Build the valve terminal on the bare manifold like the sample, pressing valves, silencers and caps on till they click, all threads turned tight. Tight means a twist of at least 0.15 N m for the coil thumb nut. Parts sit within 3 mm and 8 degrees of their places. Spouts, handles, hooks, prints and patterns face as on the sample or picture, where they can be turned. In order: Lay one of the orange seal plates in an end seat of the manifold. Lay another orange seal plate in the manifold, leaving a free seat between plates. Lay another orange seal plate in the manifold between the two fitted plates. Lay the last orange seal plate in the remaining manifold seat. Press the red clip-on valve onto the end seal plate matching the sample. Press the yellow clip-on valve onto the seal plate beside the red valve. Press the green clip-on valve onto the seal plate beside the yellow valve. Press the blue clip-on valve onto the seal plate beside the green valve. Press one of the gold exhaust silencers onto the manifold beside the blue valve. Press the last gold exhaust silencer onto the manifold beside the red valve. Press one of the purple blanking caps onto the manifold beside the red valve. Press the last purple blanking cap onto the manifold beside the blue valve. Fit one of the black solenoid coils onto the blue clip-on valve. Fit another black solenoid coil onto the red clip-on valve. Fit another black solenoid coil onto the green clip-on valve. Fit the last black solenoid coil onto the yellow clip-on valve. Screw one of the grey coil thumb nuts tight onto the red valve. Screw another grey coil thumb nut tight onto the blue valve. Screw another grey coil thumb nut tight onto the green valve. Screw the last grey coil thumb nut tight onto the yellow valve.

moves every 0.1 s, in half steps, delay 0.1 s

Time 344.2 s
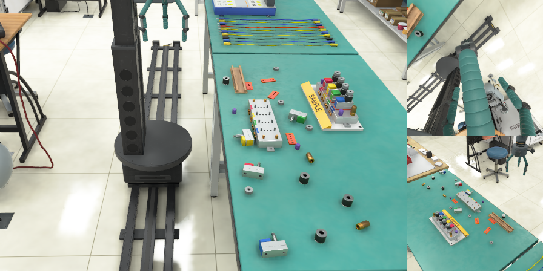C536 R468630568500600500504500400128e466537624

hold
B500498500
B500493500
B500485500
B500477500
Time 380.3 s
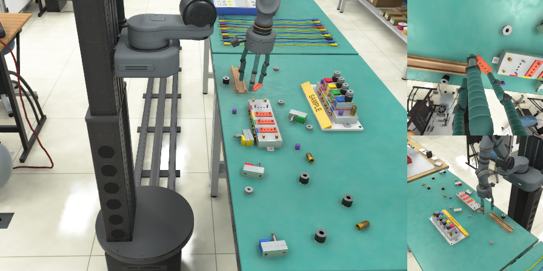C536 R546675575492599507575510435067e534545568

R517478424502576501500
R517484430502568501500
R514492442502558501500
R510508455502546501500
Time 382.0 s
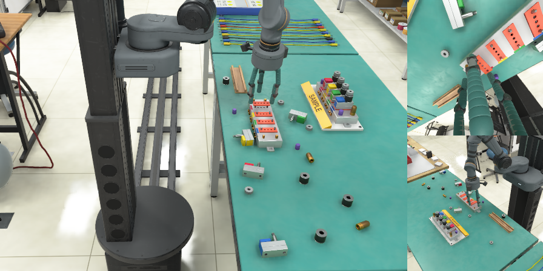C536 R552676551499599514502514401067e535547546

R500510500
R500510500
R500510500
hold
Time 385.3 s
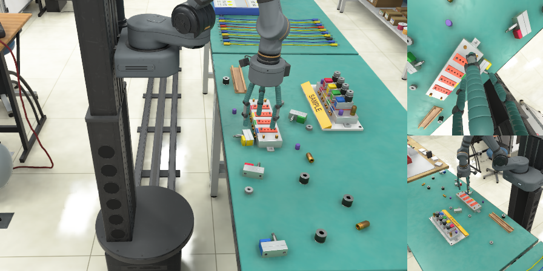C536 R544671505497600498487498401077e524545525

R481510380485510500500
R482514393488508502500
R484518407488508502500
R490526432489506499500
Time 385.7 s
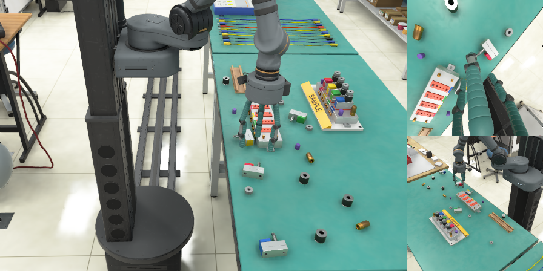C536 R540674480496599490480489403077e522549512

R494532454494504500500
R499532475
R502526491
R502516499498500499500
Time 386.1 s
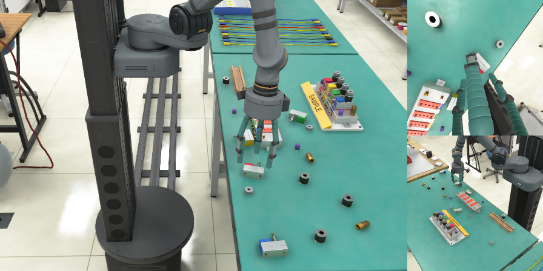C536 R538680471495599486478486404077e524555504

hold
hold
hold
R501508502
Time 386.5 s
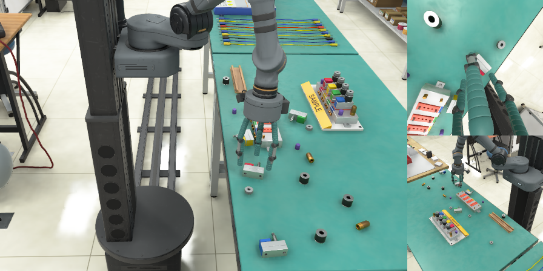C536 R538682471496599485477485404077e525556504

R499516502
R501518502
R500516500
hold
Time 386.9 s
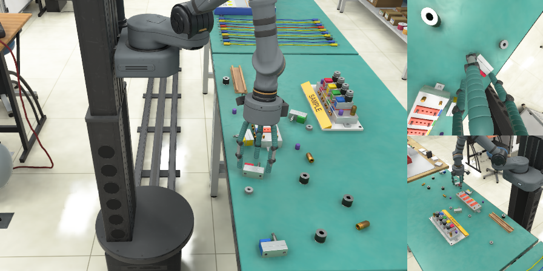C536 R538685472496599485477485404077e526558503

R500502500
hold
hold
R500500500500500500485
R500500500500502500500
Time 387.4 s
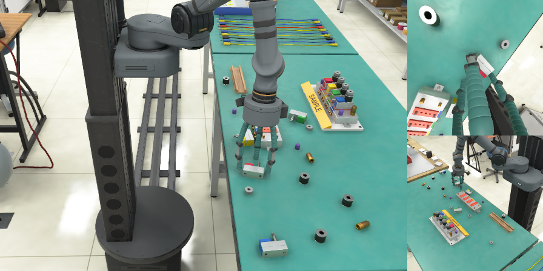C536 R538685472496599485477485404077e526559502

hold
hold
R500500500
hold
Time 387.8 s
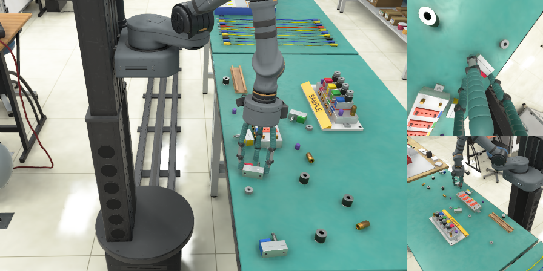C536 R538685472496599485477485404067e526559502

hold
R500500500500500500506
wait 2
R500478500
R501452502502500499500
R500428515509498502500
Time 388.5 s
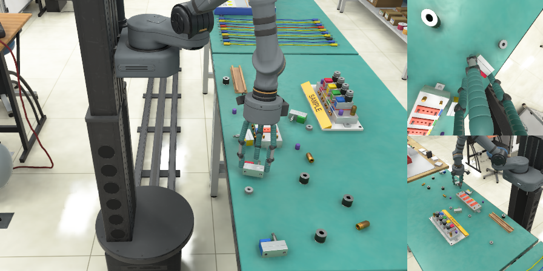C536 R539682472496599485477485404067e526557503

R503420530520496502500
R509434552534496500500
R515458571544494501500
R517476578550492500500
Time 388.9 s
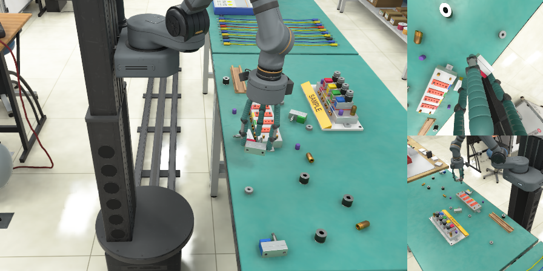C536 R539667480495600502479501402067e518549507

R516486581552492499500
R515492579551494497500
R515496579551494497500
R515498579551494495500
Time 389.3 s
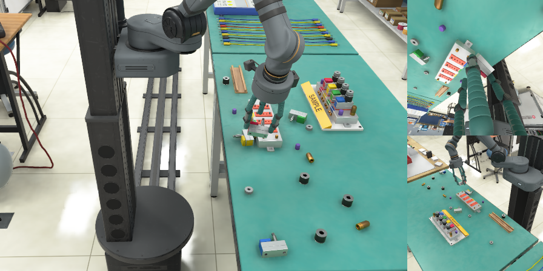C536 R543664497494592538485536408067e519552501

R515500579551494495500
R513502579551496495500
R513502578551496495500
R515502577548496494500
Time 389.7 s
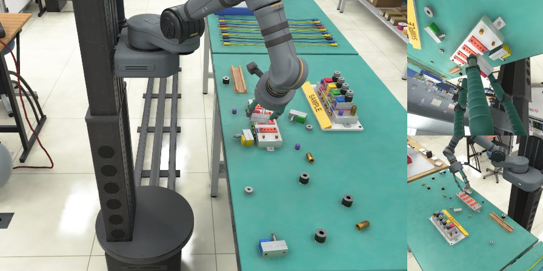C536 R546664514495572569490568428067e525563492

R514502575548496494500
R514504575548498494500
R513504569546500494500
R511504564540500494500
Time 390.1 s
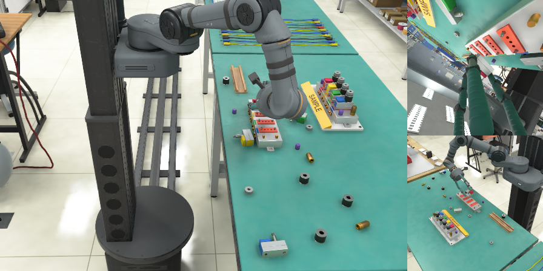C536 R549665530495543590495590456067e532579486

R510506555536500493500
R509510543528500496500
R508512533522500497500
R504514522514500498500
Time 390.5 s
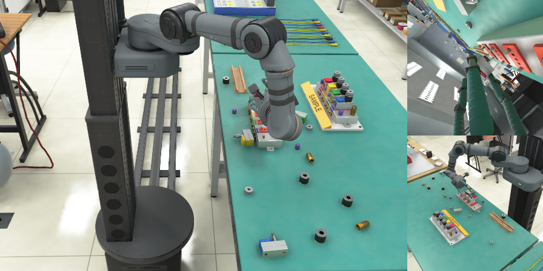C536 R552666541496520598499598480067e537596485

R502516512508500498500
R499512504
hold
hold
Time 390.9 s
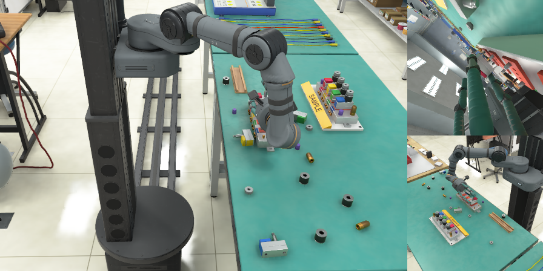C536 R552669543496515599500599485067e539604486

hold
R502500499500502500500
R502502499
R501506498501502502500
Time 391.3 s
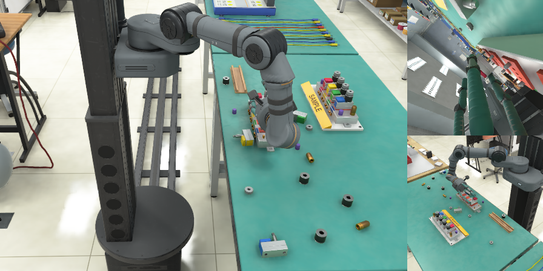C536 R552669543497515599500599485067e539603486

R502508499
R502508499
R500510500
R498512501
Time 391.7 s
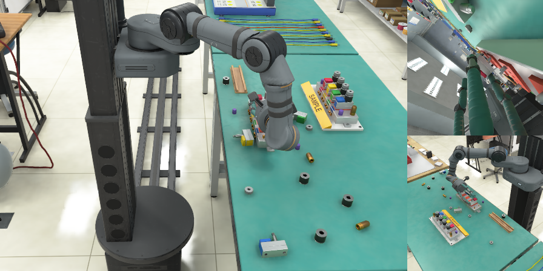C536 R553671543497514599499599486067e539605486

R500512500
R500512500
R500514500498500499500
hold
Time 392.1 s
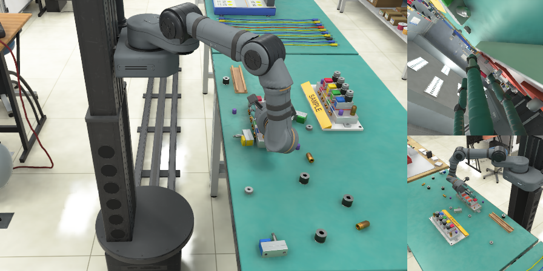C536 R552672543498513599499599487067e539607486

hold
R500518500496498499490
R500522500
hold
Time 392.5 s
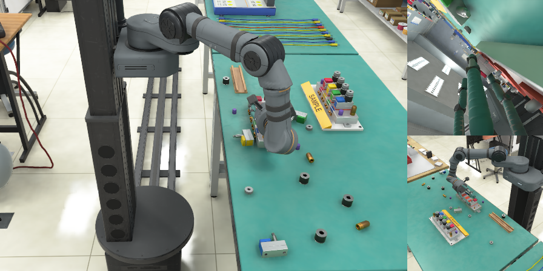C536 R552672543498512599499599488067e538608485

hold
hold
hold
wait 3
R500524500
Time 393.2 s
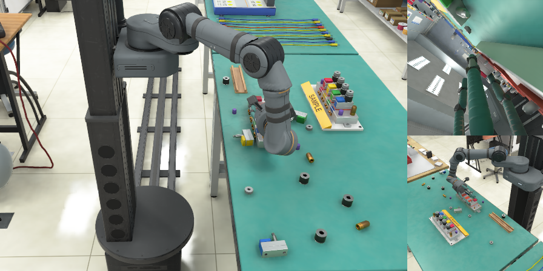C536 R553672543498512599499599488066e538609485

R500528500
hold
hold
hold
R500512500
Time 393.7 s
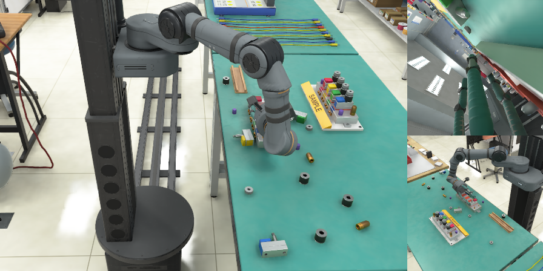C536 R552672543498512599499599488066e538610485

R500500500
R500498500
hold
hold
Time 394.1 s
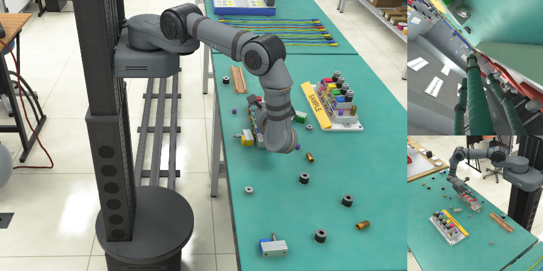C536 R552672543498514599499599486066e538607485

R500500500500500500500
hold
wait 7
R500500500501500502511
hold
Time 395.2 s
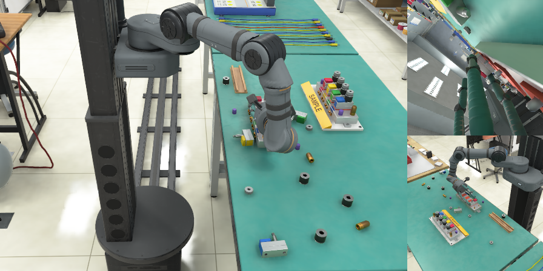C536 R552672543498514599499599486066e538607485

R499500498
hold
R500500500
hold
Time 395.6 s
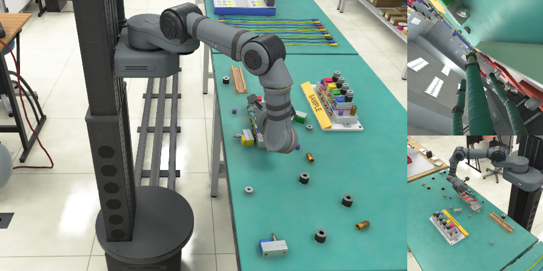C536 R552672543498514599499599486077e538607485

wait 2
R500484500
R500464500
R500450500
R500446500500500500500
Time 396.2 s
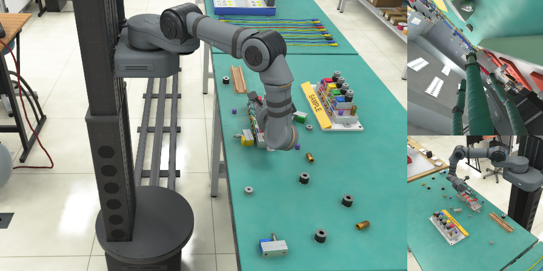C536 R552668543498514599498599486077e538603485

R500450500
R500460500
R500478500
hold
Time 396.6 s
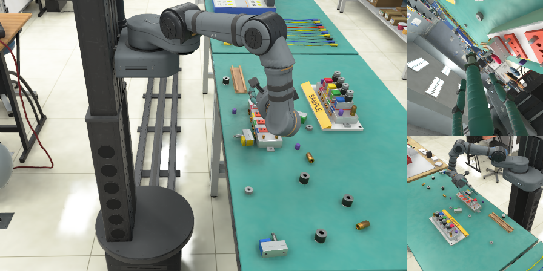C536 R552658543499515599499599485077e537593486

hold
hold
B500504500
B501516500
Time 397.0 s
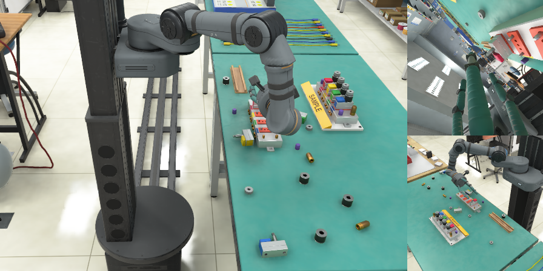C536 R552657543498514599498599486077e537592486

B501532500
B500545500
B501553500
B501553500
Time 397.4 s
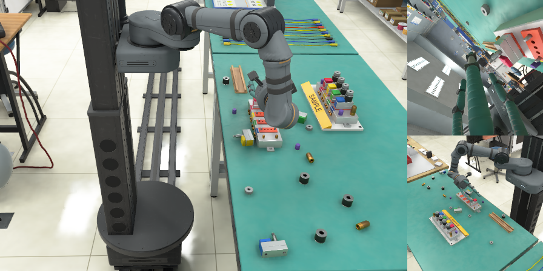C536 R552657555498514599498599486077e537593498

B500548500
B501536501
B501519500
hold
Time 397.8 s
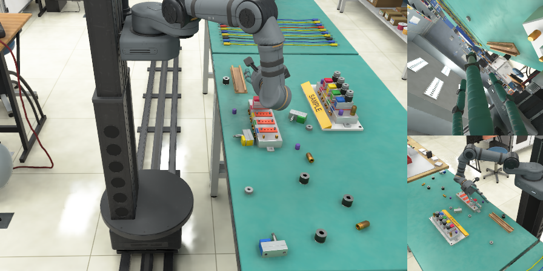C536 R551657576498514599499599486077e536592519

hold
hold
hold
hold
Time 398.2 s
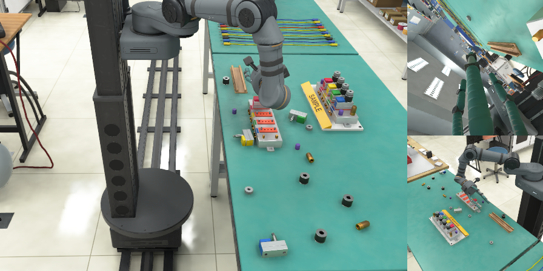C536 R551657576499514599498599486077e536592520

hold
hold
hold
hold
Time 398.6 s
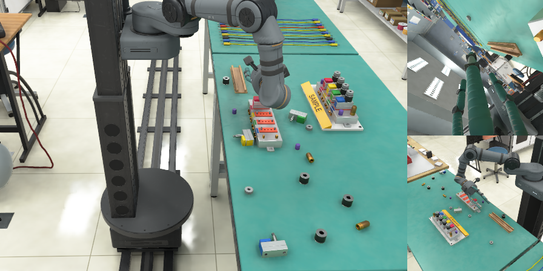C536 R551657577498514599498599486077e536592520

R500480500499500502500
R499460496498502507500
R493454485492506528500
R489462472484512551500
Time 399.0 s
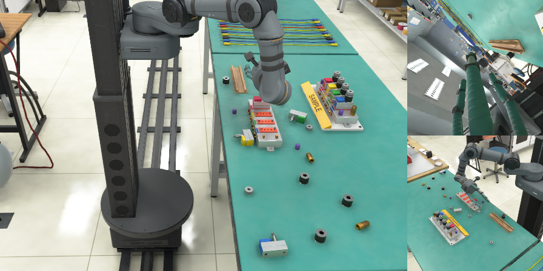C536 R551653576499515599496599485077e535588520

R488480460478520567500
R487496456477524578500
R486508454476530580500
R487514456476534578500
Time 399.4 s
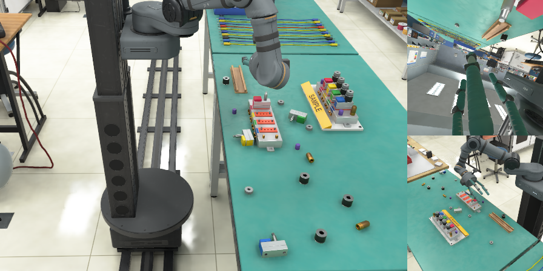C536 R549648569502530595450583475077e528575520

R487518456477538578500
R486518454477542576500
R486520452476546574500
R486520454478548571500
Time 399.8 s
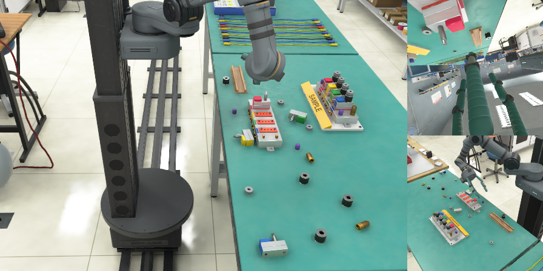C536 R546652559505548588408536485077e522567521

R486522454479552569500
R488522453480556565500
R486522452479560563500
R486522454481562560500
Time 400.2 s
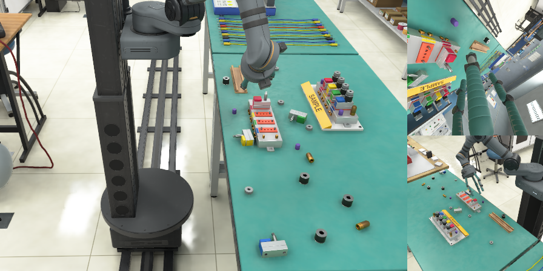C536 R543656549508564576403486522077e518562523

R486522454482564558500
R488522453481566554500
R486524452482570551500
R486524452483574547500
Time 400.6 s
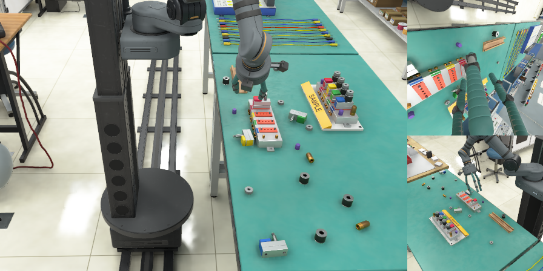C536 R540661539510578562438456565077e514558525

R486524452482576545500
R486522454483576541500
R487522452484580536500
R487524452485582534500
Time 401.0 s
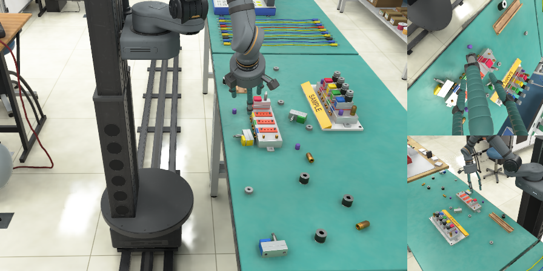C536 R537666528513588545498455589077e512555529

R486524452484582530500
R486524452485582525500
R486524454485582519500
R487524456486580517500
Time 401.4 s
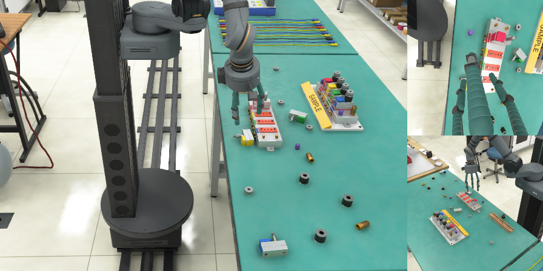C536 R534672518514595526560470575077e510554531

R488522462489572512500
R490522466490564507500
R491522471491552505500
R494520479493538504500
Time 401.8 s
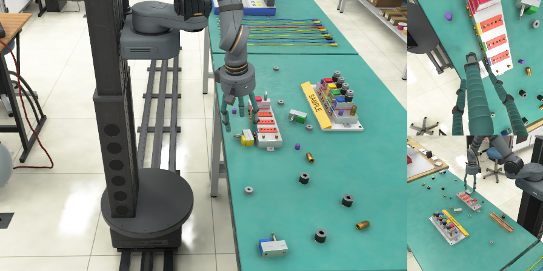C536 R531677509516598510592482534077e509555533

R496518487494524502500
R498518494496514501500
R499512498
hold
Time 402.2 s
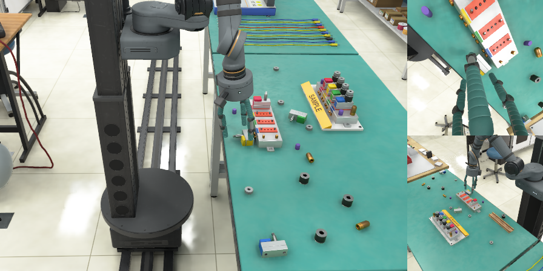C536 R530681506515599503598484514077e510557532

hold
hold
R500508500
R499516498502500499500
R499518498
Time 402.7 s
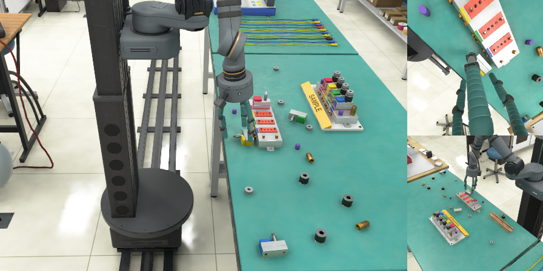C536 R530682506515599502598485514077e510557532

R499514498
R500508500
hold
hold
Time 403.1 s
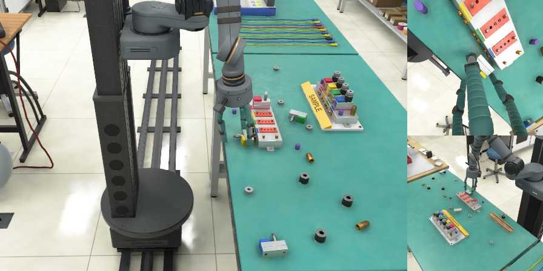C536 R530685506515599503598484514077e510560530

R500500500500502500485
hold
hold
hold
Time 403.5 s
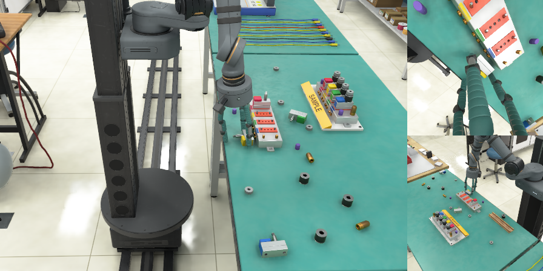C536 R530685506515599503598484513069e510560530

hold
hold
hold
R501478502500498500506
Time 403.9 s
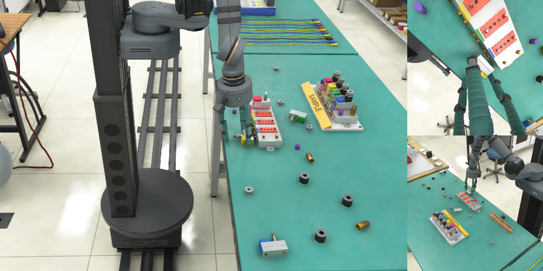C536 R530685506515599503598484513067e510560530

R502456506500492500500
R505442524504472499500
R506440542510448497500
R511450557512430492500
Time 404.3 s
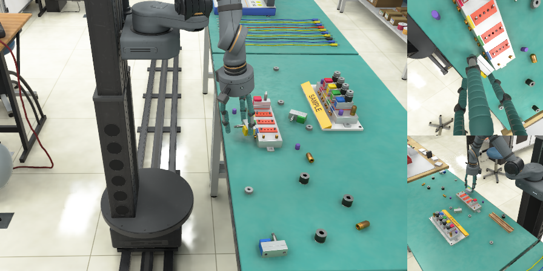C536 R531676509515599507595483527067e509554534

R514462567514418490500
R513470571514414485500
R513474571515414481500
R513478571516416476500
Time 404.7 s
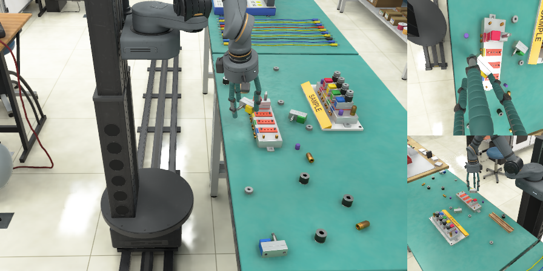C536 R533667523514596525561472574067e509550538

R513480571517416472500
R515482571517418468500
R515482571517420466500
R513482571518422461500
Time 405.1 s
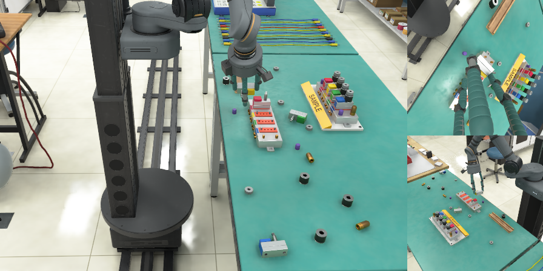C536 R536663539512589544500456590067e511550538

R513482571518424457500
R513482569519426452500
R513484569518428449500
R513484571519430446500
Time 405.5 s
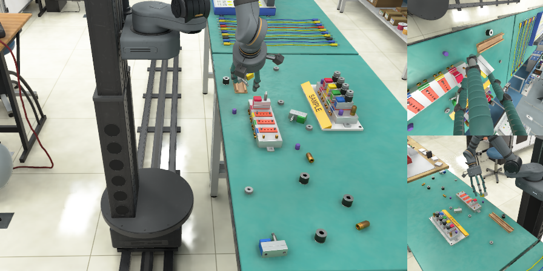C536 R539659554510578561439456566067e515551537

R513482571519434444500
R513484569520436442500
R513484569521440437500
R513484569522442435500
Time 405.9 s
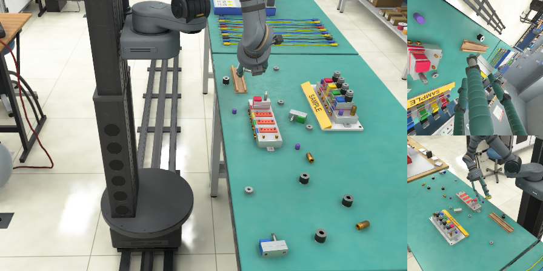C536 R542655569506565576403485521067e520555536

R513484569522446433500
R513484569523450430500
R514486567524454428500
R514486567523456424500
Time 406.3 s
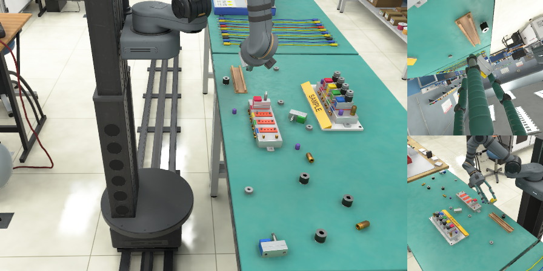C536 R545652584503549587408535484067e528560536

R512486567523460424500
R512486567525464424500
R511488564526470425500
R510492555521476431500
